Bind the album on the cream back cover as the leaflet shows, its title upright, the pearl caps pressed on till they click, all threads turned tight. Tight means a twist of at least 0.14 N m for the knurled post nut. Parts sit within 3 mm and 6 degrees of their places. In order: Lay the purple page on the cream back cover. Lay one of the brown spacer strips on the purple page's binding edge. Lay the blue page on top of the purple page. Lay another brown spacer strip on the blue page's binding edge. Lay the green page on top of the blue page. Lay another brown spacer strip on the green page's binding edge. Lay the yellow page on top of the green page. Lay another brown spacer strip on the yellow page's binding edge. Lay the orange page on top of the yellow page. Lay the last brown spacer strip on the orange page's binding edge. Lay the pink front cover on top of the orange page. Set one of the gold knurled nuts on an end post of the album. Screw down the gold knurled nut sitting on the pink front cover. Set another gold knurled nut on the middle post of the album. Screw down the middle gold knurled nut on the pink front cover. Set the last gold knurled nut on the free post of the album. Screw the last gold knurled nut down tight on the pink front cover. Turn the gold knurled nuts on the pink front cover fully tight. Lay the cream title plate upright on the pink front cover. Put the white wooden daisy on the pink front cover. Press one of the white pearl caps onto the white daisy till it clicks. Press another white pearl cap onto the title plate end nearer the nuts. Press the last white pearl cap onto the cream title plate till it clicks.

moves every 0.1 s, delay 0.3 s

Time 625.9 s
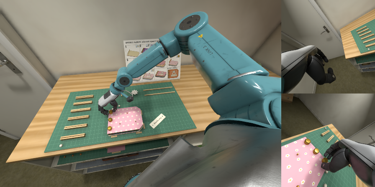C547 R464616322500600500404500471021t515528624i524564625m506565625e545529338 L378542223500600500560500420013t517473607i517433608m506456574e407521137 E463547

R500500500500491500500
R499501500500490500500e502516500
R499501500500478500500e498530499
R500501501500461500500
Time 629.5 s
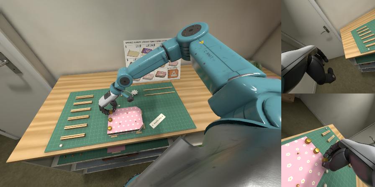C547 R464617323500600500404500473011t515533624i524560625m506559625e549535339 L378542223500600500560500420013t517473607i517433608m506456574e407521137 E463547

R500501500500533499500
R500500501501541500500
R500500501501548501500e492527501
R500500501500553501500
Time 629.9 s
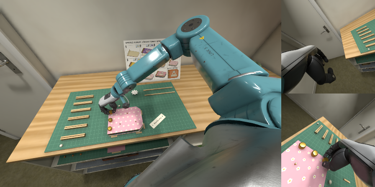C548 R464617322501600499400501504011t514533624i524560625m506559626e547531338 L378543223500600500560500420013t517473607i517433608m506456574e407521137 E463547

R499500501500555500500e464518495
R499500501500556500500
R500500501501556500500e454516487
R500500501500556499500
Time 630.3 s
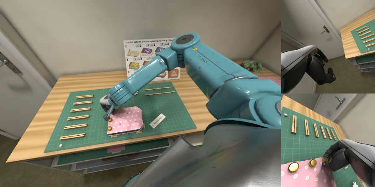C547 R464617322500600499427501568011t514533624i524560625m506559626e545542339 L378542223500600500560500420013t517473607i517433608m506456574e407521137 E463547

R500500501500555499500e459514483
R501501500500554498500e459499482
R501500500500537498500e471492487
R501500500500516499500
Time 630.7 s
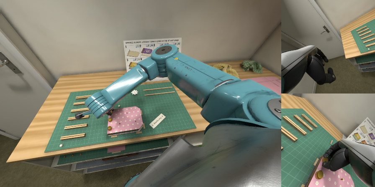C547 R463617323499600499499501600011t514533624i524560625m506559625e527549334 L378543223500600500560500420013t517473607i517433608m506456574e407521138 E463547

hold
R501500500500501499500
R501500500
Rt503513496i499493498m500494497
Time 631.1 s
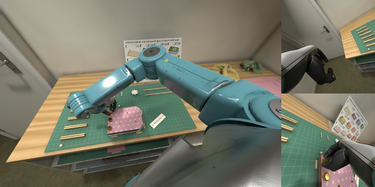C547 R464617322499600500541501591011t514533624i524560625m506559625e516548329 L378542223500600500560500420013t517473607i517433608m506456574e407521138 E463547

R501500500500498500500t501506499i500497499m500497499
R501499500500494500500t500499500i500501500m500501500
R500499501500477500500
R500499500500458500500t499499500i499502500m500502500e524483513
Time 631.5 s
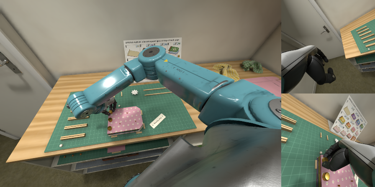C547 R464617322500600500541500591011t514533624i524560625m506559625e516548329 L378542223500600500560500420013t517473607i517433608m506456574e407521137 E463547

R501499500500447500500t499498500i500502500m500502500
R501499500500444500500t499497500i500503500m500504500e540481516
R500500500500444500500m500503500
R500499500500444500500t501499500e545485511
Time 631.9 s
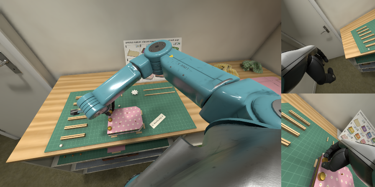C547 R464617323500600500499500600016t514530625i524562626m506561626e521545332 L378542223500600500560500420013t517473607i517433608m506456574e407522137 E463547

R500499499500444500500m500501500
R501500499499445500500t501501500e531480503
R501500500499451500500
R500499500499459501500
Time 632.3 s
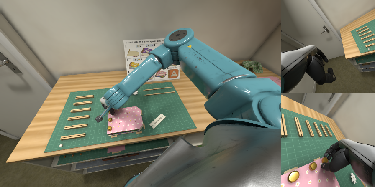C547 R464617322501600500426501568021t514528625i524564625m506564626e538538338 L378542223500600500560500420013t517473607i517433608m506456574e407521137 E463547

R499500499499463501500e479459490
R500500500499472500500e467455484
R499498503500483500500e478474489 Le500501500
R497499502500490501500
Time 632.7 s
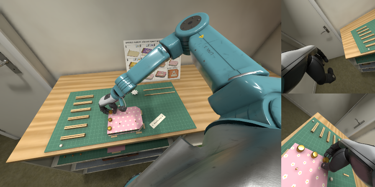C547 R464617322501600500400501506021t515529625i524564626m506565626e546529338 L378542223500600500560500420013t517473607i517433608m506456574e407521137 E463547

R498500500500491501500
R501500500500491500500e523529511
R501499501500491500500
R501500500500491500500
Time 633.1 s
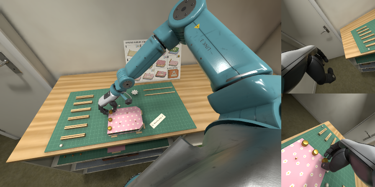C547 R463617322500600500402500481021t515529625i524564626m506565626e539519335 L378542223500600500560500420013t517473607i517433608m506456574e407522137 E463547

R500500500500491500500e511521504
R500500500500492500500
R500500501500492500500
R500500500500491500500e504515501
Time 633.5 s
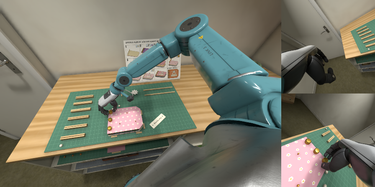C547 R464616322500600500405500468021t515529625i524564626m506565626e546530338 L378542223500600500560500420013t517473607i517433608m506456574e407522137 E463547

R500500500500491500500
R500501500500488500500e501518500
R500501501501474500500e494529499
R501501501500457499500
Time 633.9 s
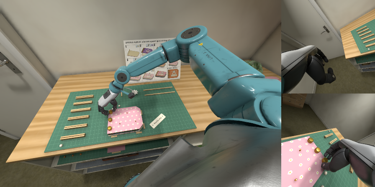C547 R464616322500600500410500456021t515529625i524564626m506565626e549537339 L378542223500600500560500420013t517473607i517433608m506456574e407522138 E463547

R500500500500448500500
R499500499500445500500e453512490
R499500499500444500500
R499500499500444500500e445501481
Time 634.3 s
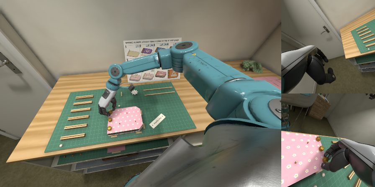C547 R464617323501600500440500420021t515529625i524564626m506565626e545548338 L378542223500600500560500420013t517473607i517433608m506456574e407522137 E463547

R500500499501444499500
R500499500502447499500e453493477
R499499500501465499500
R499500501501486499500m501500500
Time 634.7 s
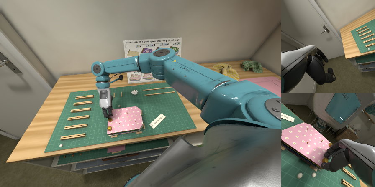C547 R464617322499600499517499401021t515529625i524564626m506565626e525552333 L378542223500600500560500420013t517473607i517433608m506456574e407522137 E463547

R500501501502497500500
hold
R500499501
hold
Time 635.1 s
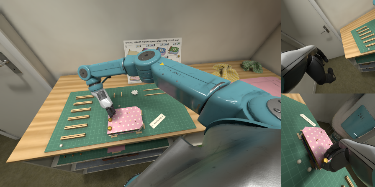C547 R464617322500600499555499417021t515528625i524564626m506565626e512550326 L378542223500600500560500420013t517473607i517433608m506456574e407522138 E463547

hold
R500501500500501500500t500507500i500495500m500494500
R500501500500502500500
R500501500500502500500t500501500i500494500m500494500
R500501500500503500500i500494500m500499499
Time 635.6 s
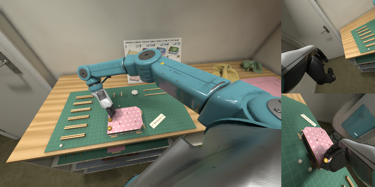C547 R464616323500600500555500417021t515528625i524564626m507565626e512550326 L378542223500600500560500420013t517473607i517433608m506456574e407522137 E463547

R500501500500507500500i500494500
R500501500500514500500t501509498i499498499m499496498
R500501500500530500500t501515496i499497498m499493498
R500500500500546500500t502516496i499496498m499492498e539498520
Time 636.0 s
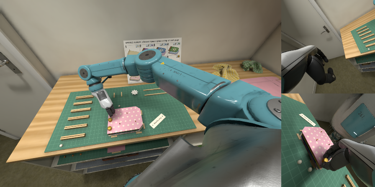C547 R464617323500600500553500415015t515530625i524558626m507561626e513550327 L378542223500600500560500420013t517473607i517433608m506456574e407522138 E463547

R500500500499553500500t502514496i499495498
R500500500499554501500t502514496m500492497e552495518
R500500500500554501500t502515495i498493497m500491496
R500500500500554500500t502517495e546487510
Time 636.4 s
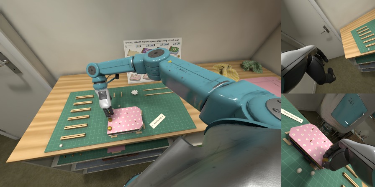C547 R464617323500600501523501403012t515532625i524558626m506560626e522550332 L378543223500600500560500420013t517473607i517433608m506456574e407522137 E463547

R500500501499550501500i498492497m499490495
R500499501500546501500e524473504
R500499500500539501500e509464501
R500499501499530501500
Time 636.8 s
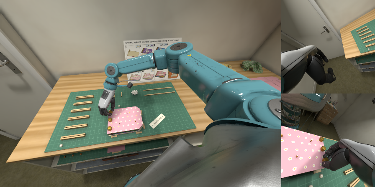C547 R464617323501600501446501416011t515533625i524558625m507560626e542547338 L378543223500600500560500420013t517473607i517433608m506456574e407522137 E463547

R500499501499524500500e494472497
R501499500500522500500e497484498
R501499500500522500500t500514496i498493498m500492497
R500500500499526500500t500512496
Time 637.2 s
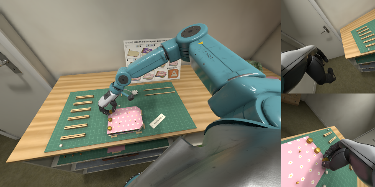C547 R464617322501600500407501463010t515533625i524558625m506560626e548534339 L378542223500600500560500420013t517473607i517433608m506456574e407522138 E463547

R500500500500533500500t501513496
R500500501500539500500t502515495m500491496
R499500501500546501500t502517495i498492497m500490496e490522500
R499500501501551500500
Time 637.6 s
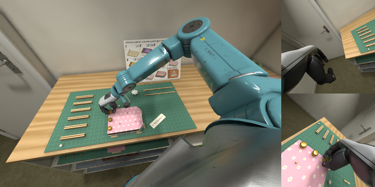C547 R464617322501600499400501501011t514533625i524558626m506560626e549533339 L378542223500600500560500420013t517473607i517433608m506456574e407522137 E463547

R499499501501554500500
R500500501500555500500t502517494e457516491
R500500501500555500500
R500500501500555500500e457516485
